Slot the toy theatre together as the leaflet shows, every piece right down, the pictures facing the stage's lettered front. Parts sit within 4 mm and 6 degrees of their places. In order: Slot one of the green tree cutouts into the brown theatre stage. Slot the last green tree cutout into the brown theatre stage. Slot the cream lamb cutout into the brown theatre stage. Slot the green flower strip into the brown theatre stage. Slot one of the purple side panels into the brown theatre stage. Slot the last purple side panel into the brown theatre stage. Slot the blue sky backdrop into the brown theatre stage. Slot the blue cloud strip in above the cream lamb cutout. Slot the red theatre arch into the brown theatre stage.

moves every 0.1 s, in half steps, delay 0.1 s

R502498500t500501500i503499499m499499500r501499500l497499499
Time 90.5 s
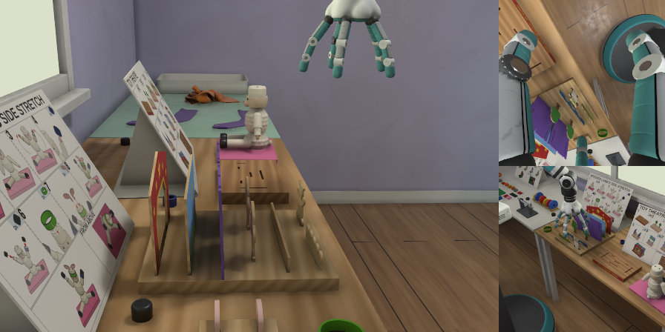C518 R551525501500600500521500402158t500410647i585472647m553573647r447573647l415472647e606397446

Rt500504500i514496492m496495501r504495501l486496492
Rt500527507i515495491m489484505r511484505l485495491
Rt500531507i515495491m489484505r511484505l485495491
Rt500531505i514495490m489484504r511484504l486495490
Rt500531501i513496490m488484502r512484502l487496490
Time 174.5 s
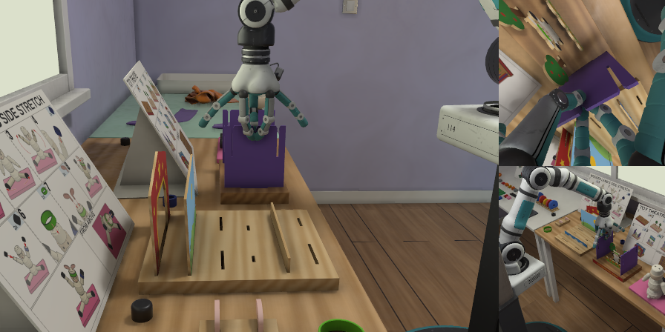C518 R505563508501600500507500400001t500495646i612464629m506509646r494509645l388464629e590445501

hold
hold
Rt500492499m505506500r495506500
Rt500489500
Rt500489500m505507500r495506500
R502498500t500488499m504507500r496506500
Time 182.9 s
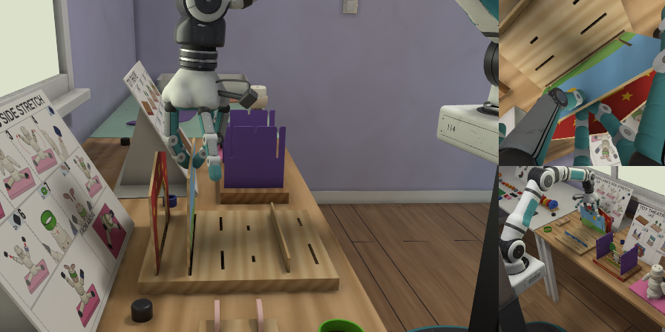C518 R478558443493600499400493493002t500494646i612464629m506508645r494509646l388464629e575462476

R508432551
R509428570
R511428579500500498500
R512432583
R513440589
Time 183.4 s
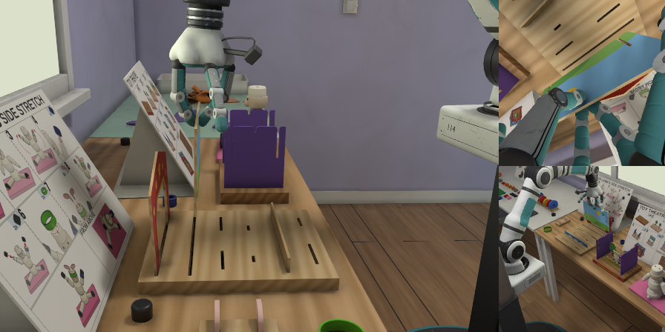C518 R480540459493600499400493493001t500494646i612464629m506508645r494509646l388464629e582453485

R513446591
R514450595
R514454597
R514458597
R514460597
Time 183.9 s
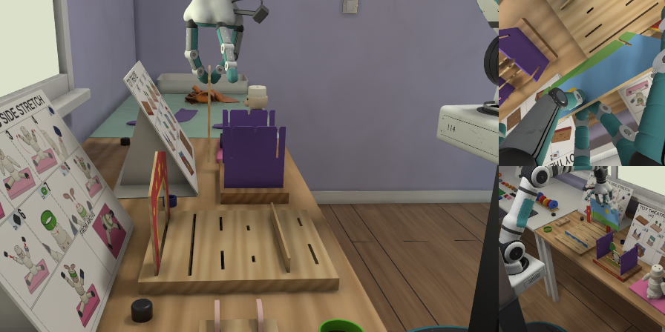C518 R484527485493600499400493493001t500494646i612464629m506508645r494509646l388464629e589446494

R517462599
R517464601
R517472601500500498500
R517480599
R515494591
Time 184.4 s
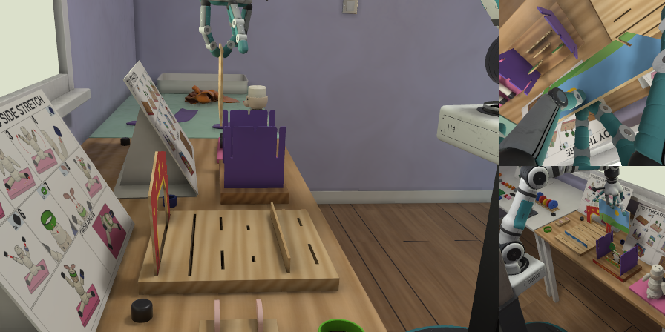C518 R488518511494600498400494493001t500494646i612464629m506508645r494509646l388464629e592444503

R515506581
R512516565
R509522549
R508524531
R505520515
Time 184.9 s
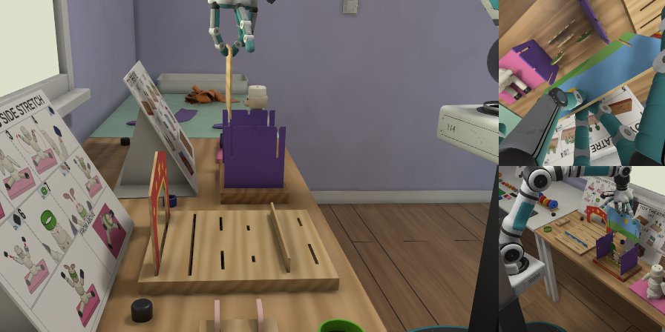C518 R490522530494600498400494493001t500494646i612464629m506508645r494509646l388464629e592445508

R503510506
R502502502
hold
hold
hold
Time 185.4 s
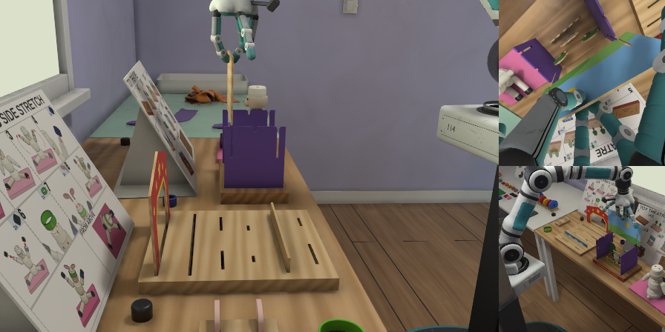C518 R491524531494600499400494493001t500494646i612464629m506508645r494509646l388464629e592445508

R502498500
R502498498
hold
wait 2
R504500501
R504502501502500498500
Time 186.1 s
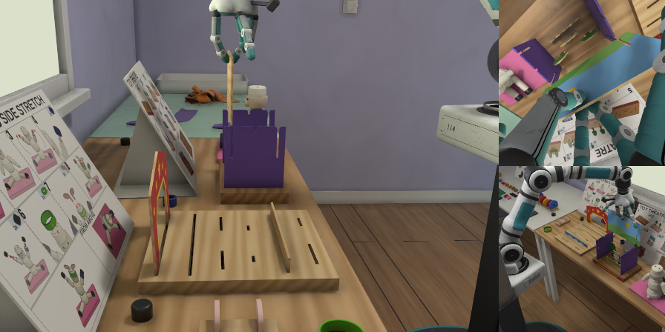C518 R491524531494600499400494493001t500494646i612464629m506508645r494509646l388464629e592445508

R504502501
R502502500
R502506502
R502510502
R502514500
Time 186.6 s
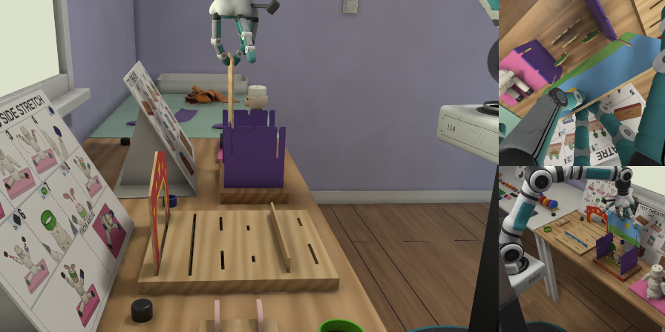C518 R491526531495600499400495493001t500494646i612464629m506508645r494509646l388464629e591445508

R502512500
R502506500
hold
hold
R502526500
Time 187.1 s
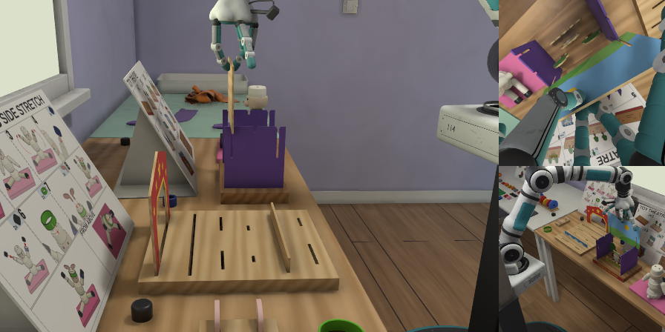C518 R491528531496600499400496493001t500494646i612464629m506508645r494509646l388464629e591445508

R502554502
R502566502
R502558500
R504544499
R502530500
